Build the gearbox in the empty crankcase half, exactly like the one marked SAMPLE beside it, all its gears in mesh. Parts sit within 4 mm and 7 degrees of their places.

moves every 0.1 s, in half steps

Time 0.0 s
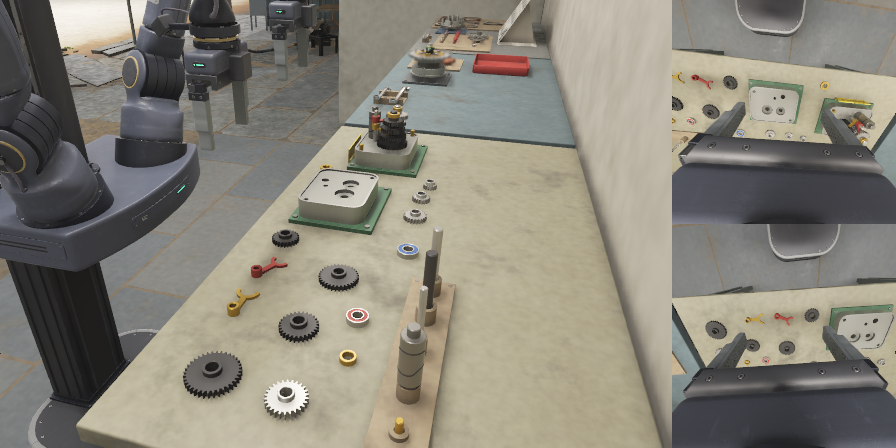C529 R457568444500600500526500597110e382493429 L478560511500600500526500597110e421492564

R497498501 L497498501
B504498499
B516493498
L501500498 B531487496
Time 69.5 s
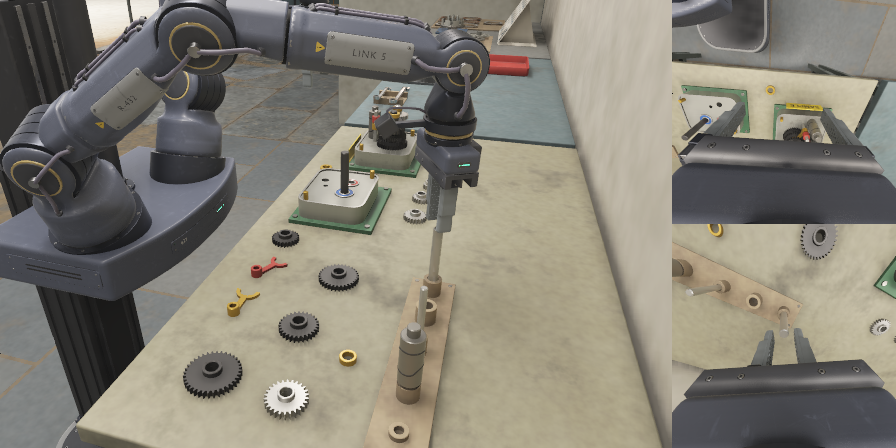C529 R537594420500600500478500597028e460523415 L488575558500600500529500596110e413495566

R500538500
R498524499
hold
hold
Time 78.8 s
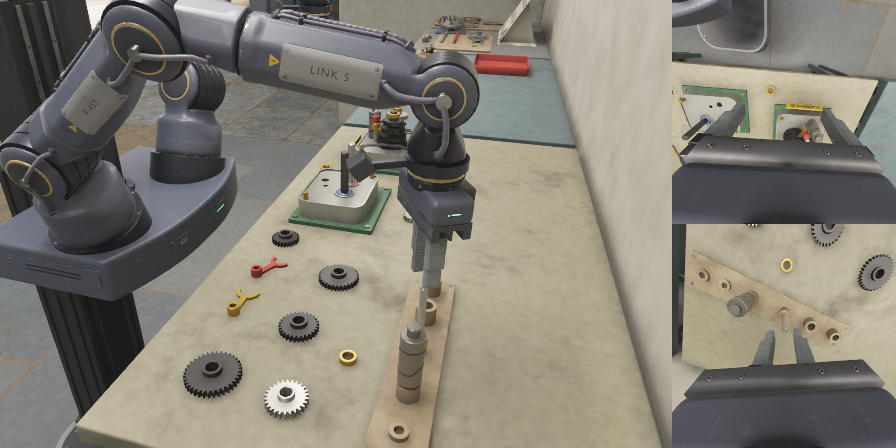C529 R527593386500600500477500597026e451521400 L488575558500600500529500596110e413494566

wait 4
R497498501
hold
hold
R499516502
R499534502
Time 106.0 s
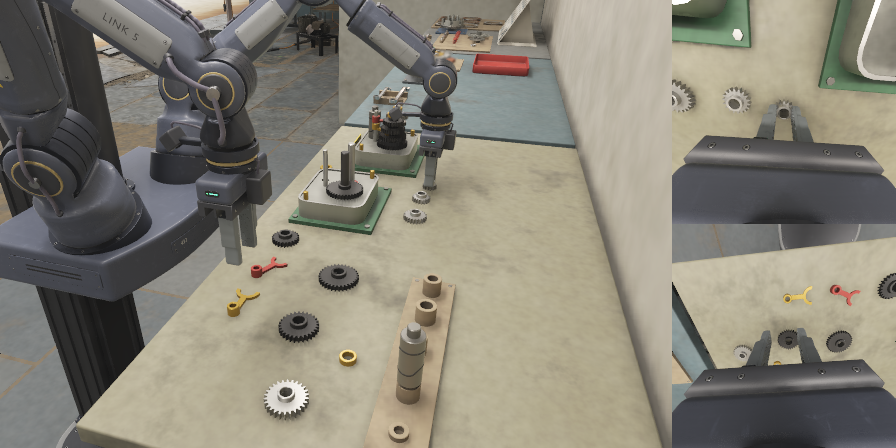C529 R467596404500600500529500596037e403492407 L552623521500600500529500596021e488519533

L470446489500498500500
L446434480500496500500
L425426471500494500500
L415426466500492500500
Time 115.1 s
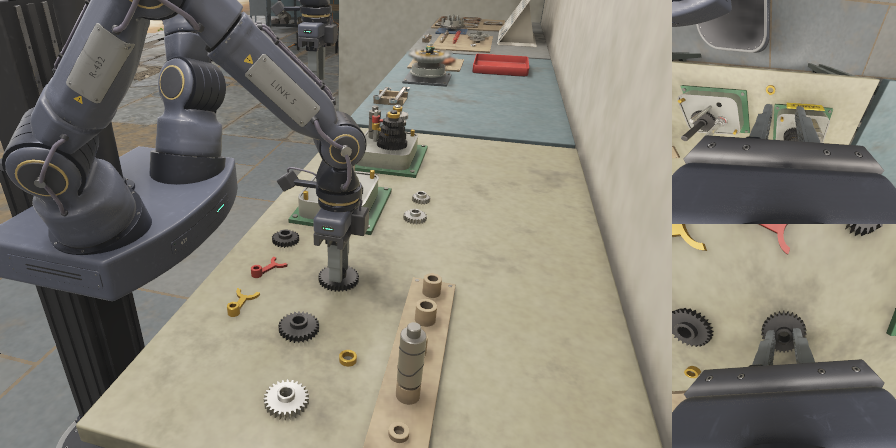C529 R501623431500600500529500596025e447508419 L488575558500600500529500596033e413496569

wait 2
R497484501
R499468508
R500448533
R502438558 L497498501
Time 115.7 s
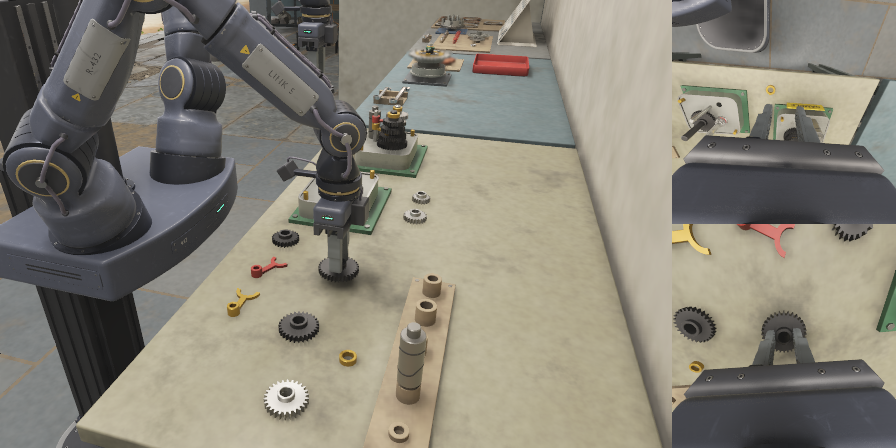C529 R501619432500600500529500596025e444506421 L488575558500600500529500596033e413496569

R501432580
R503434591
R505436596
R505436595500502500500
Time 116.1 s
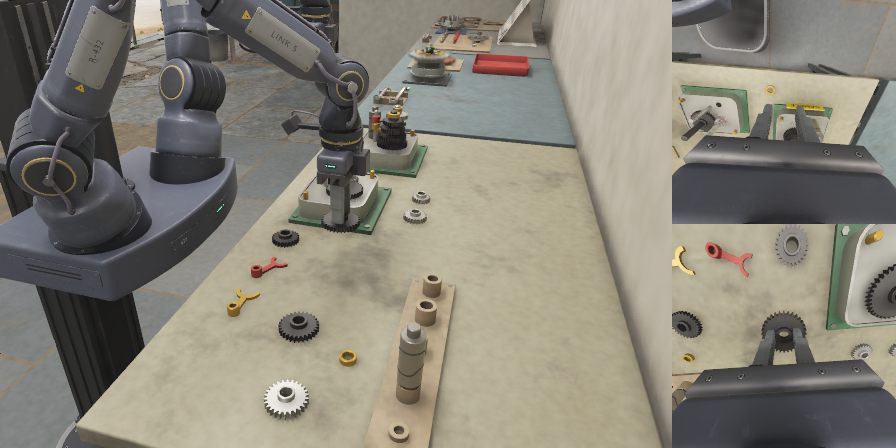C529 R502605451500600500529500596025e441502429 L488575558500600500529500596033e413496569

R504438594
R503438596
R504438598
R503440596
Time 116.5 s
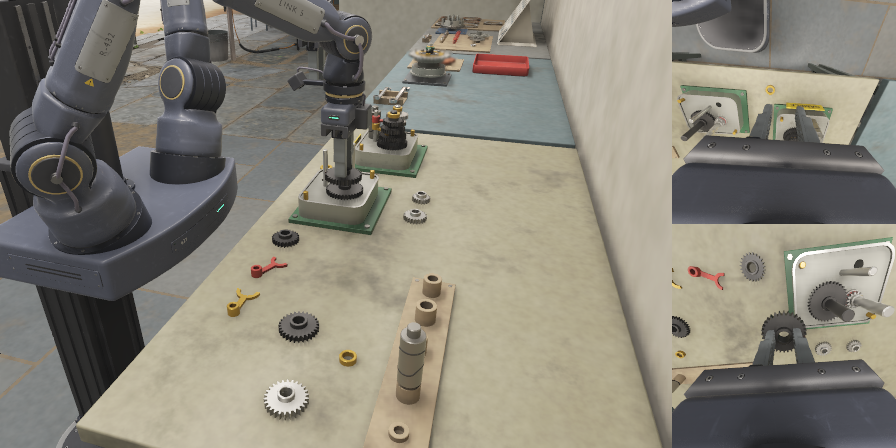C529 R503592471500600500530500595025e440501438 L488575558500600500529500596033e413496569

R502450593
R502464587
R501484566
R500500539
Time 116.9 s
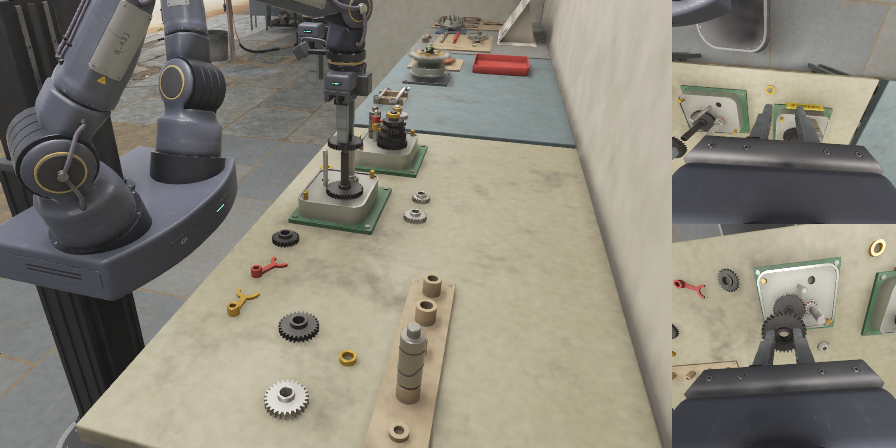C529 R504585487500600500530500595025e441503447 L488575558500600500529500596033e413496569

R500508515
R498508504
R498506499
hold
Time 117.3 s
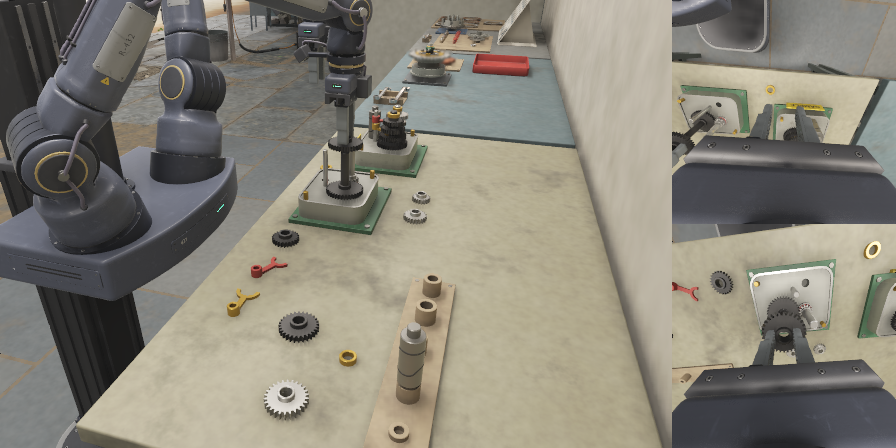C529 R504587491500600500530500595025e442504449 L488575558500600500529500596033e413496569

R498500499
hold
hold
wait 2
R497496497
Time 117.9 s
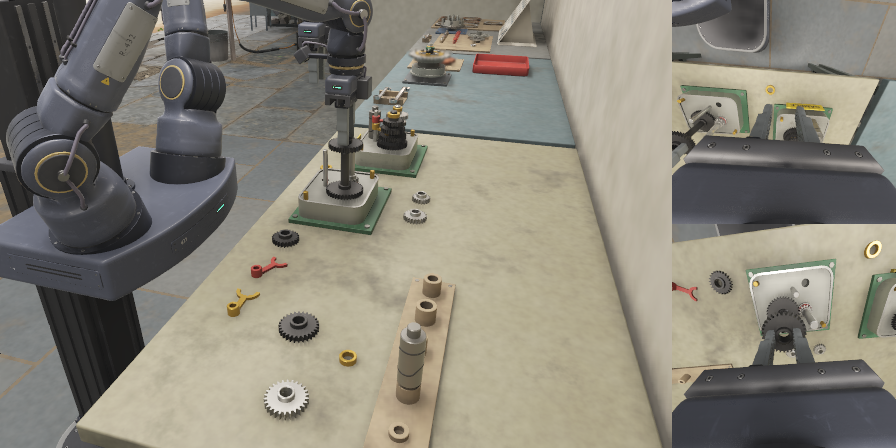C529 R504587491500600500530500595025e442504449 L488575558500600500529500596033e413496569

R495496496
hold
hold
hold
R498508499
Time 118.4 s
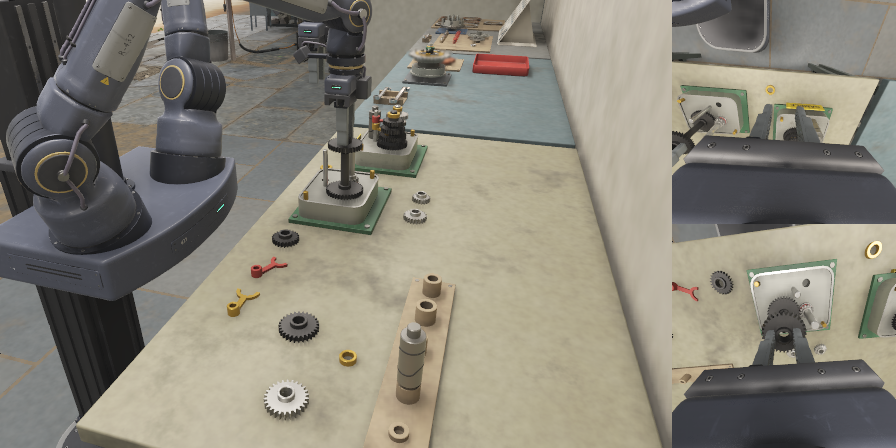C529 R504587491500600500530500595025e442504449 L488575558500600500529500596033e413496569

R498518499
R498528499
R498528499
R496530498
